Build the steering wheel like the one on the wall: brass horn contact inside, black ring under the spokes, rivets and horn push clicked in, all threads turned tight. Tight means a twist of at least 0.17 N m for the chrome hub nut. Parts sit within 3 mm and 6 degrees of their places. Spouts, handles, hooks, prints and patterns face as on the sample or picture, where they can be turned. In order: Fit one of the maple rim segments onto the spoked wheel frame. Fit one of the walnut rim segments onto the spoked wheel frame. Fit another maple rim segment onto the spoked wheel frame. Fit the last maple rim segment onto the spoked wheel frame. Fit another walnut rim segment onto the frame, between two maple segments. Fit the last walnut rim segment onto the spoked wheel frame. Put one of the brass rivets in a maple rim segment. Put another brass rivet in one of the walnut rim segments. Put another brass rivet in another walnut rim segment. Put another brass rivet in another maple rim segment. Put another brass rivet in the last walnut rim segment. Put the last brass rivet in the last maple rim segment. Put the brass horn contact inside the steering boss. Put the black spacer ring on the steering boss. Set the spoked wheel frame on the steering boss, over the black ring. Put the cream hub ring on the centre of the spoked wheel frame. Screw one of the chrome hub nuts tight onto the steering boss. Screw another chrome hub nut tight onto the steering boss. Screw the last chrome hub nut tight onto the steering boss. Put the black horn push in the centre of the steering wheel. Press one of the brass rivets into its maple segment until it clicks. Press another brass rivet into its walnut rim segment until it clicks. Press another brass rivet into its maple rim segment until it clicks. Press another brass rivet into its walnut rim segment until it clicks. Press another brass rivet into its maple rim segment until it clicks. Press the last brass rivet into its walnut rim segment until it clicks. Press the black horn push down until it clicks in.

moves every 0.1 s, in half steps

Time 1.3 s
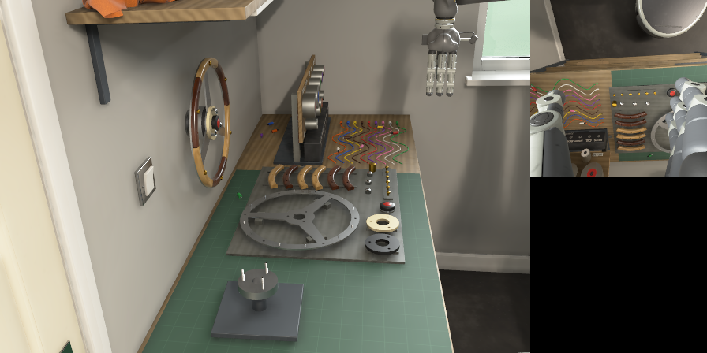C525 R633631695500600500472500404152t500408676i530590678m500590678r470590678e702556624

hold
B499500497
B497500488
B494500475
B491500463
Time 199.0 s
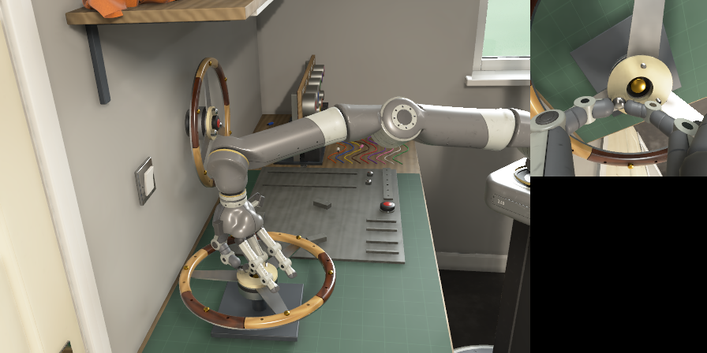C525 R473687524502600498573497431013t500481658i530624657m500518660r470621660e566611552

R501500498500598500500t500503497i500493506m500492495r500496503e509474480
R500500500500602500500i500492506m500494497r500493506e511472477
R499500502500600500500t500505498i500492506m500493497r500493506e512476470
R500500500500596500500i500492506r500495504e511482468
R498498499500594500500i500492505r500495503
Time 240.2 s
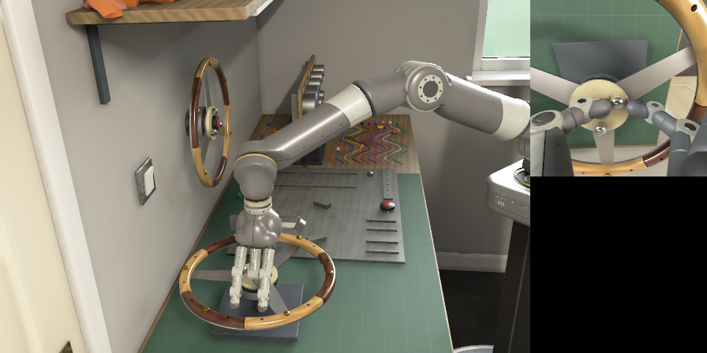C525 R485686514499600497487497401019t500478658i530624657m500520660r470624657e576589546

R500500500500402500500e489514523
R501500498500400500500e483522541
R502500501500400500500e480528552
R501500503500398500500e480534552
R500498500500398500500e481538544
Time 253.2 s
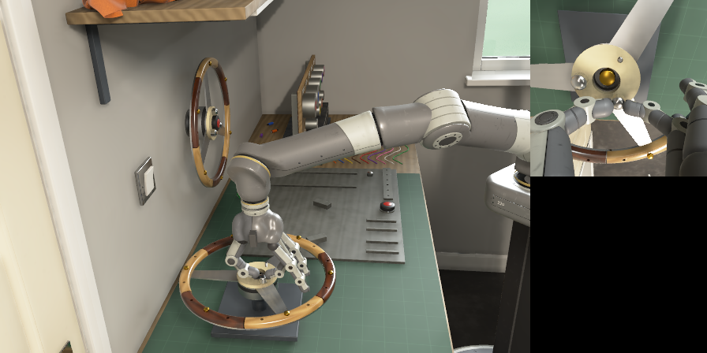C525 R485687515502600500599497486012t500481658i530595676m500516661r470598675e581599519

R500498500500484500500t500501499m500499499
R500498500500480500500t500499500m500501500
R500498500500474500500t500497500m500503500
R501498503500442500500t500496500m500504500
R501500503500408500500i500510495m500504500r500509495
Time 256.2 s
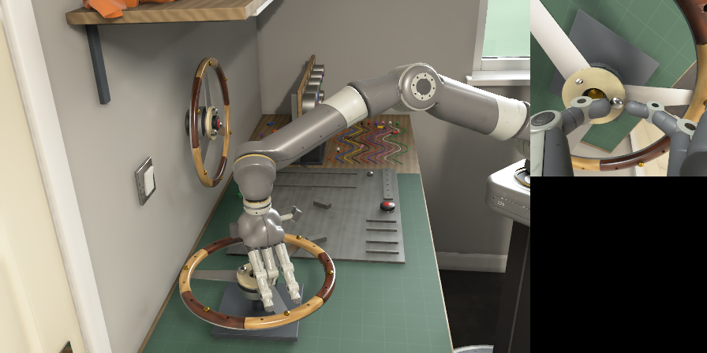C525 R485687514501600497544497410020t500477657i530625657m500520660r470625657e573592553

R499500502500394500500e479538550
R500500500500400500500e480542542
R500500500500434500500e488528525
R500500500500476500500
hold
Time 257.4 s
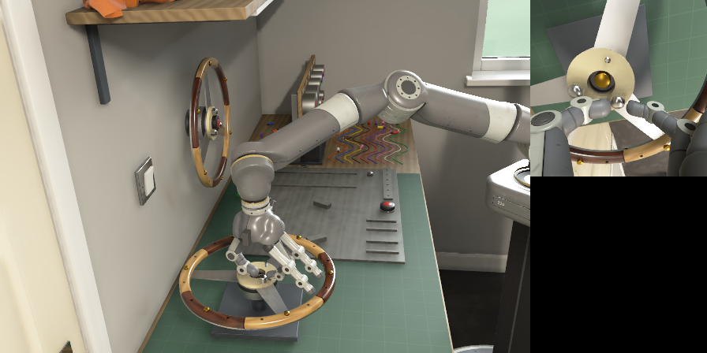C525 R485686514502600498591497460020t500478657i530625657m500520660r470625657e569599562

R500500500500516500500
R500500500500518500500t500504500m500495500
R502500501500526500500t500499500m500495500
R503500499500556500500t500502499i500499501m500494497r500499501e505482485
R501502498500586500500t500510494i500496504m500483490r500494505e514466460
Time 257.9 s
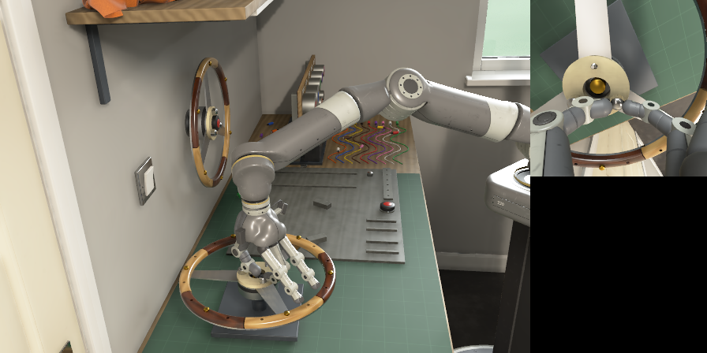C525 R486687514502600498570497429012t500479658i530624657m500515660r470624657e570598560

R498500499500598500500t500518489i500493506m500474481r500493506e520462449
R497496501500598500500t500520488i500491507m500472480r500492506
R499496502500594500500t500521487i500491507m500470479r500492506
R500498500500594500500t500521487i500494505r500492506
R500498500500594500500i500497502m500469478r500492505
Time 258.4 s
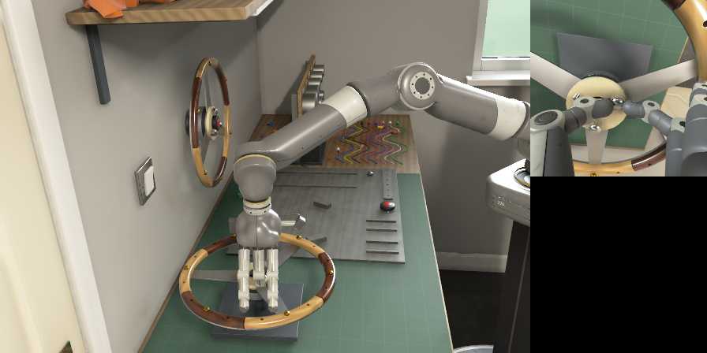C525 R485687514499600497485497401011t500481658i530610669m500515660r470612667e573591552

R500498500499596502500r500492505
R500498500499598502500i500498501r500492505
R500500500500598500500i500497502r500492505
R500500500500598500500i500496502r500492505
R500500500500598500500
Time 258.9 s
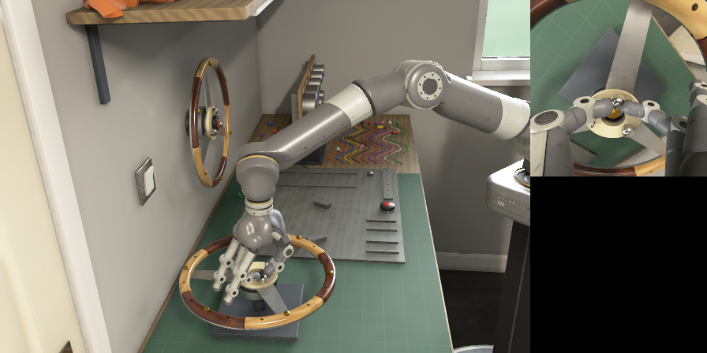C525 R485687515497600499411497455011t500481659i530605672m500515661r470600674e576588547

R500500500500598500500
R500500500500600500500i500496502
R500500500500600500500i500495503
R500500500500600500500
R500500500501594503500
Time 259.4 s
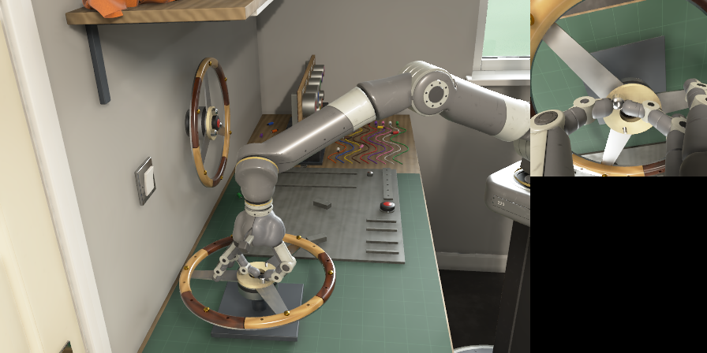C525 R485687515498600501412497547011t500481659i530600675m500515661r470598675e577588540

R500500500501586503500
R500500500500580500500
R500500500500578500500
R500500500500580500500
R500500500500580500500
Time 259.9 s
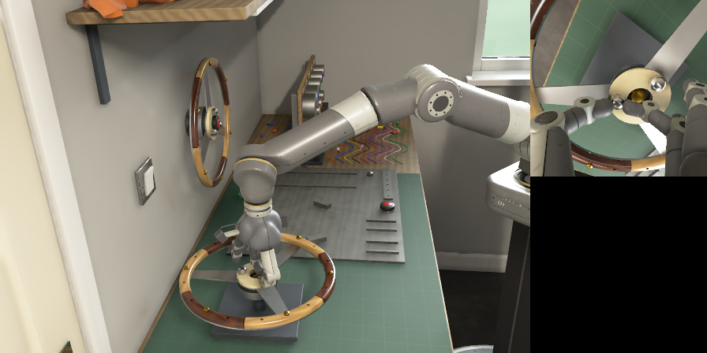C525 R485687515499600503471497596011t500481659i530599675m500515661r470598675e578590535

R500498500500580500500
R500498500502580501500
R500500500500580500500
R500498500500580500500
R500498500500582500500
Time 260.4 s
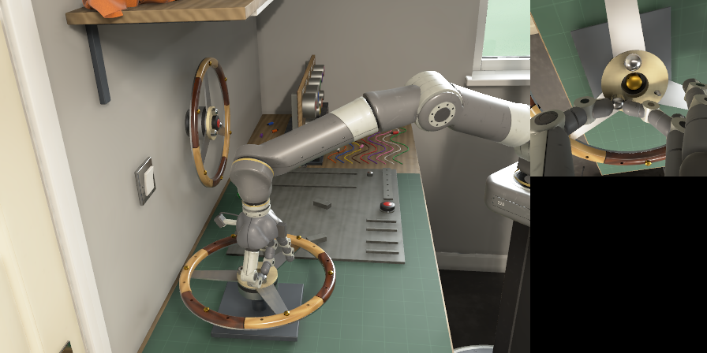C525 R485687515501600502546497589011t500481659i530599675m500515661r470598675e579592530

R501500498502582501500
R501500498500582500500
R501500498500582500500
R500500500500582500500
R501500498500580500500e501504494
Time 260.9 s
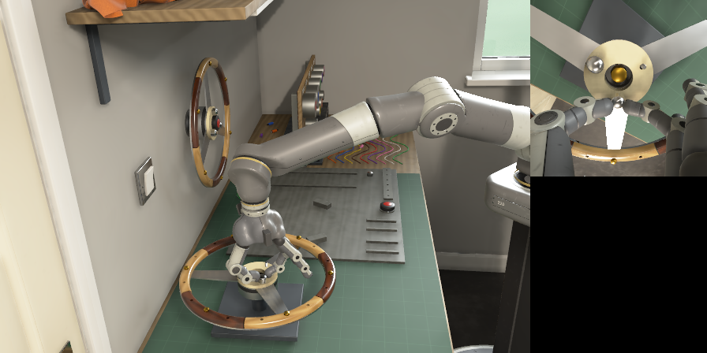C525 R486687514503600501595497531012t500481659i530599675m500516661r470598675e579595526

R500500500500580500500
R499500502500578500500
R500500500500550500500
R501500498500518500500
hold
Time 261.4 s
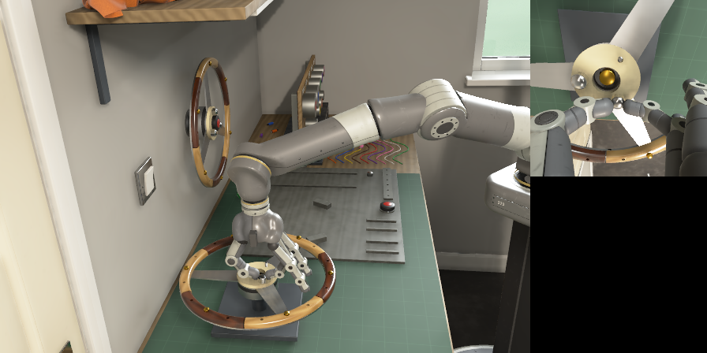C525 R485687514503600499599497487012t500481659i530599675m500516662r470598675e580595525

hold
R500498500t500512493m500480488
R500496500t500501499m500498499
Rt500499500m500501500
Rt500497500m500503500
Rt500496500m500504500
Rt500495499i500507496m500506499r500508496
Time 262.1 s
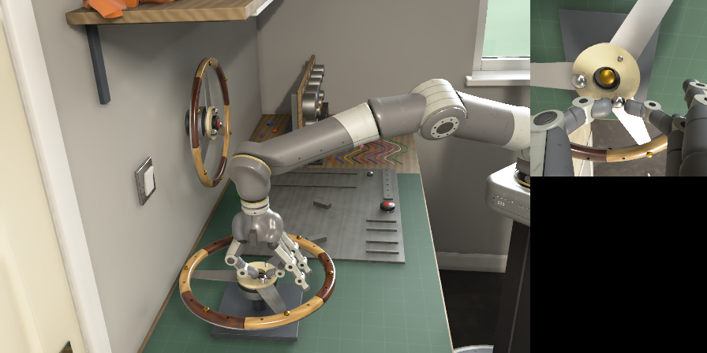C525 R485686514503600499599497486016t500478659i530599675m500518662r470598675e580595525

Rt500497499i500514491m500504499r500515491
Rt500499499i500514491m500502499r500514491
R502496501t500498499i500514490m500502499r500511492
R503478504i500513490m500503499r500511492
R507460512500496500500t500498500i500510492r500511491
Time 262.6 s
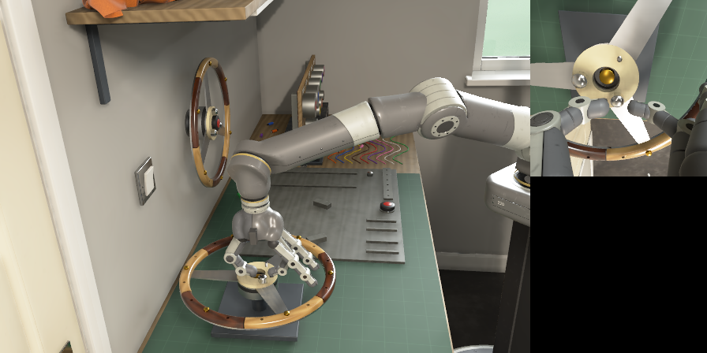C525 R486684515503600499599497486025t500475658i530618663m500523660r470616664e580594525

R523458544500484500500
R539464581500472500500i500503497
R551478602500466500500r500502498
R555490608501462498500
R555498608503462499500
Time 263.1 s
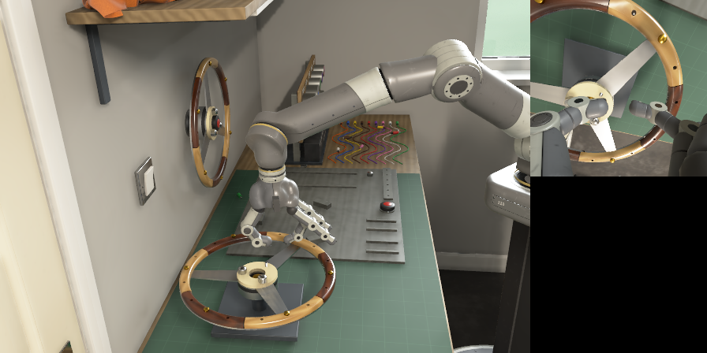C525 R497677536502600500599498512027t500474658i530624657m500524660r470624657e588576532

R552500609503462499500
R555500608501462498500
R554502610501462498500e523456559
R554502610501462498500
R555502608501464498500
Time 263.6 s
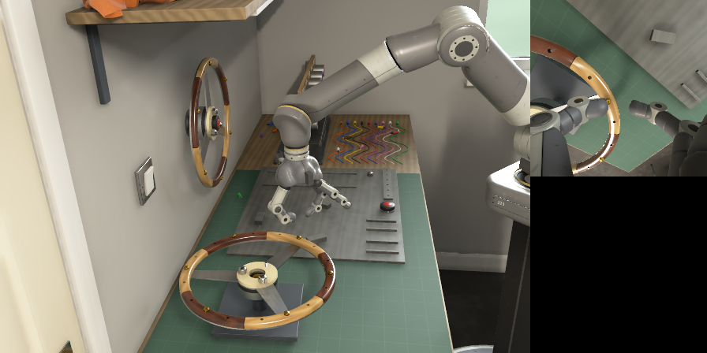C525 R512677567502600501588498548027t500474658i530624657m500524660r470624657e596562547

R555502608501464498500
R555502608501462498500
R554504610500462500500
R554504610500462500500
R555504608503462499500
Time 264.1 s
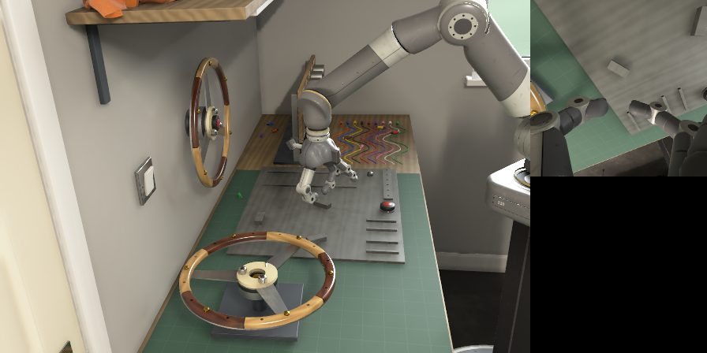C525 R527678597501600502564498576027t500474658i530624657m500524660r470624657e602555562

R555506608503464499500
R555508608501464498500
R554508610500462500500
R555508608500462500500e519498562
R555508608500462500500
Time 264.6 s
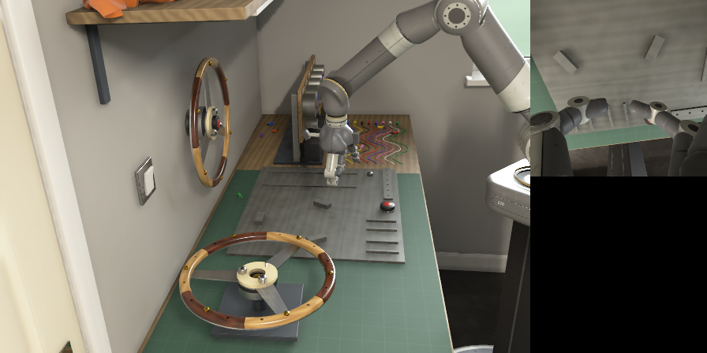C525 R542680627500600503533497594027t500474658i530624657m500524660r470624657e606553578

R555510608500462500500
R553514607502462501500
R553516607502464501500
R555516608501464498500
R555518608501462498500
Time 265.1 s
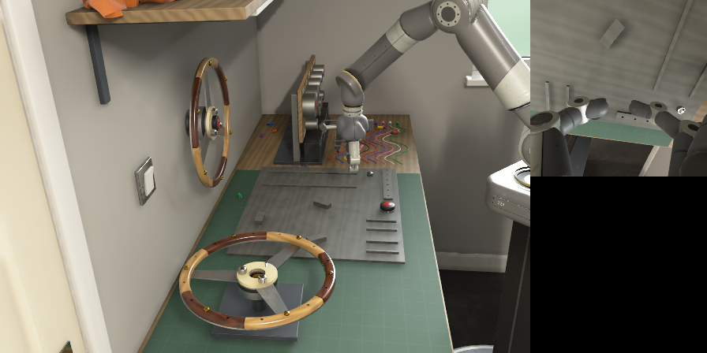C525 R557684658500600503497497600027t500474658i530624657m500524660r470624657e610557595

R553522607502462501500
R553526607502464501500
R552530604502464501500
R551538602500464500500e524540580
R550546599500466500500
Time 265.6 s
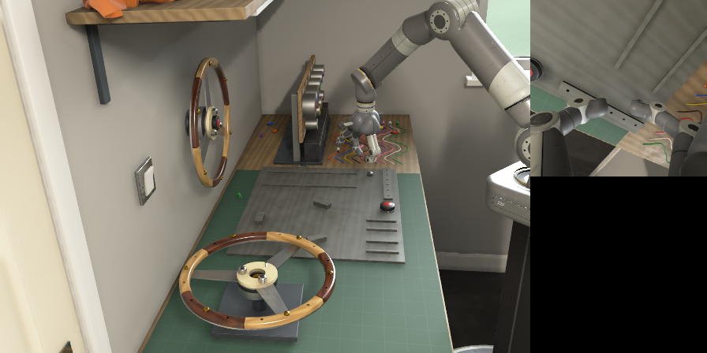C525 R572692687499600502462498592027t500474658i530624657m500524660r470624657e614566616

R546558590502470501500
R535566570502474501500
R521560541502484501500
R508546517
R503526504
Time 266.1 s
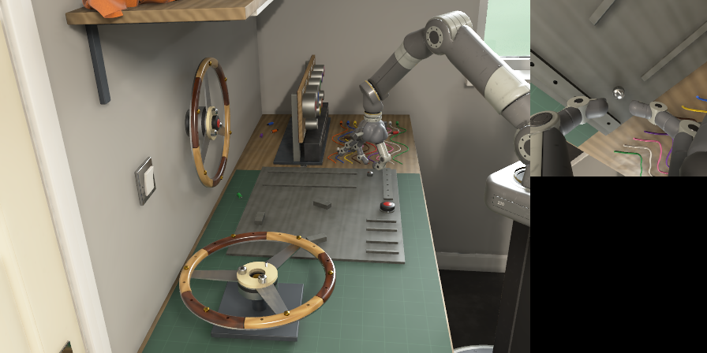C525 R580708703498600502444498583027t500474658i530624657m500525660r470624657e617579631

R498506499502500501500
hold
hold
hold
hold
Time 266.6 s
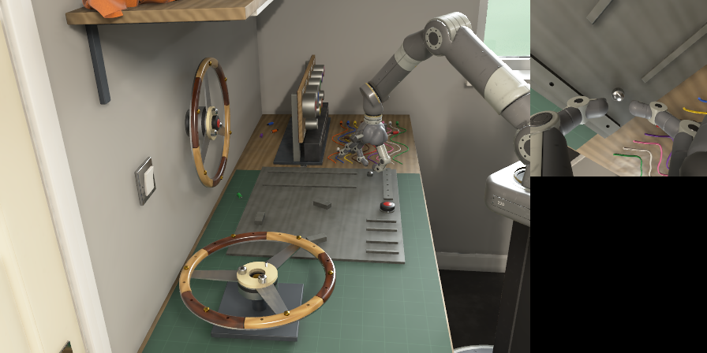C525 R580709703498600503444497583027t500474658i530624657m500525660r470624657e616580631

R499512502
R496524503
R497528501
R500520500
R501512498
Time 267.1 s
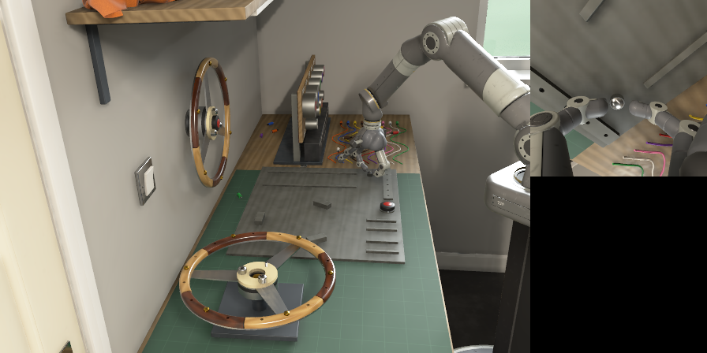C525 R580714704498600502444497583027t500474658i530624657m500525660r470624657e615583633

hold
R500500500
hold
Rt500504500m500496500
Rt500505500m500495500
Rm500495500
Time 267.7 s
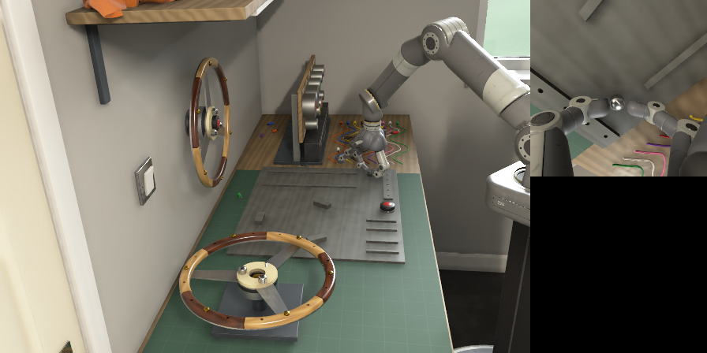C525 R580715704498600503444497583021t500477658i530624657m500521660r470624657e615583633

Rt500503500m500495500
Rt500503500m500495500
Rt500503500m500495500
Rt500499500m500495500
Rt500500499i500500501m500498499
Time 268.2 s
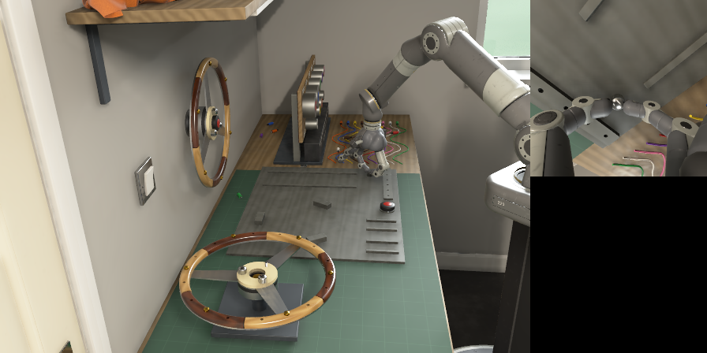C525 R580714704498600503444497583014t500479658i530625657m500516661r470624657e615583633

Rt500502498i500496504m500496497r500496504
Ri500493506r500493506
Rt500504499i500493506m500495498r500493506
Rt500504499i500495504m500494498r500493505
Rt500505498i500497502m500493497r500492506
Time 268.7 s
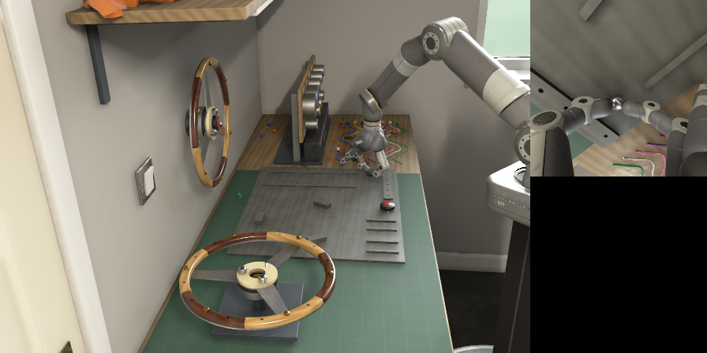C525 R580714704498600503444497583013t500479658i530614666m500516660r470616664e615583633

Ri500497502r500492506
Rt500506497i500497502m500492496r500492505
R500498500i500499501r500492505
R500482500r500493504
R498460495500496500500i500501499r500492504
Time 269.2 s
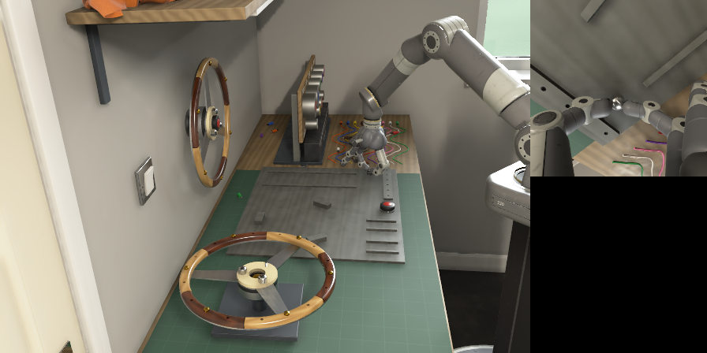C525 R579712704498600503444497583013t500479658i530609670m500516660r470604672e616582633

R489436477500486500500
R477422456500476500500i500499500r500494503
R464426432500460500500i500496502r500494503
R454436414500448500500i500495503
R449448403498442499500i500494504
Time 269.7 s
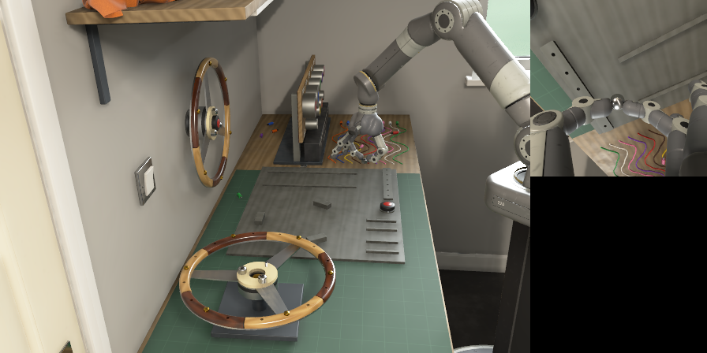C525 R571693687496600503419496558013t500479658i530604672m500516660r470595676e618567621

R447458397499438497500
R444466394499436497500
R444470394498438499500i500500499
R444476394498438499500e506476468
R444480394498436499500
